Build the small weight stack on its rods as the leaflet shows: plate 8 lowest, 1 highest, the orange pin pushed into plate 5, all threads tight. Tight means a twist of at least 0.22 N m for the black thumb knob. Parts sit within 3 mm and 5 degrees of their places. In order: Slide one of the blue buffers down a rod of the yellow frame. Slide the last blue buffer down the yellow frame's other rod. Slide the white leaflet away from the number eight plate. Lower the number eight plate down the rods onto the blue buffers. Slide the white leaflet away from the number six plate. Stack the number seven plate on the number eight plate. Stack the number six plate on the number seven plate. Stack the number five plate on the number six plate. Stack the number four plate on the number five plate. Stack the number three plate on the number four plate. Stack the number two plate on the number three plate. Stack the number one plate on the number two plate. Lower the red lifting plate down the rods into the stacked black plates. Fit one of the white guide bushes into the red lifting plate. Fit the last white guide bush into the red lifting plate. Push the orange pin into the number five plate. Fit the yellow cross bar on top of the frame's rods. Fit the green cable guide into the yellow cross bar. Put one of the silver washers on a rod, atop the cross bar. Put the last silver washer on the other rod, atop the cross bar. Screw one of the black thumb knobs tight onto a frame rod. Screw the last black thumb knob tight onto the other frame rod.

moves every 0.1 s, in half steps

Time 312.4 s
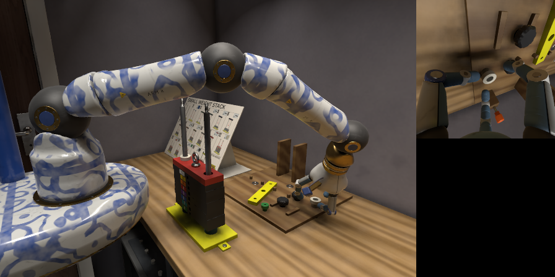C516 R574600419496589545493455589057t500480633i539522646m461522646e506505382

R500502500
hold
hold
Ri491495500m510495500
Ri494497503m506497503
Ri494497503m506497503
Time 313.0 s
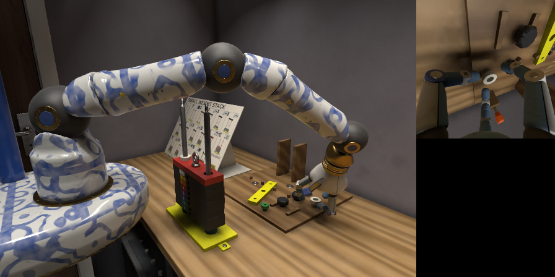C516 R574600419496589545493455589049t500480633i534519647m467520647e506505382

Ri494496502m506496502
Ri494496502m506496502
Ri493496502m507496502
Ri492496501m508495501
Ri490494499m510494499
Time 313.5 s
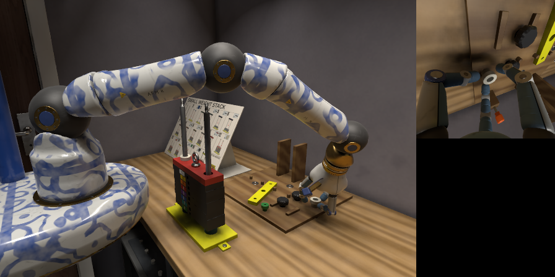C516 R574600419496589545493455589038t500480633i527515651m473515651e506505382

Ri489494498m511494498
Ri489494497m511494497
Ri488494497m513494497
Ri488496496m513495496
R500498500m512497496
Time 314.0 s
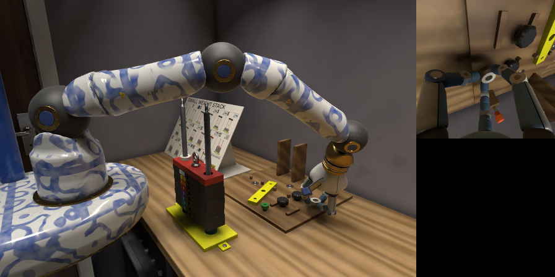C516 R574600419496589545493455589026t500480633i520509651m480509651e506504382

R500488500
R498470499m512498496
R489440495i488499497
R475416492500496500500
R451402484500492500500
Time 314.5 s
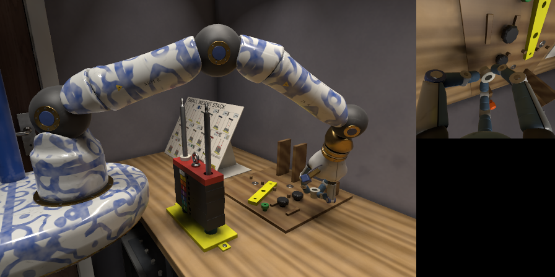C516 R572588418496589545492455589026t500480633i520508651m480508651e503494381

R432400477502490501500
R421400476502490501500
R421400476499490502500
R420400477499488502500
R420400477501488503500
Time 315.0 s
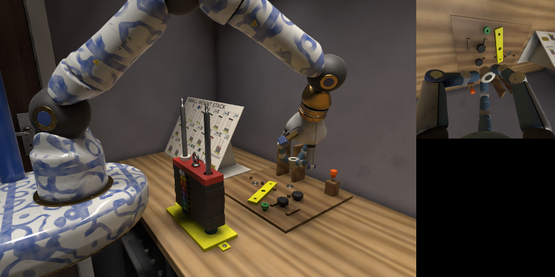C516 R552562412494589545484455588026t500480633i520508651m480508651e485467377

R420400477501488503500
R421400476500488504500
R421402476500488504500
R419404476501488503500
R415408474501488503500
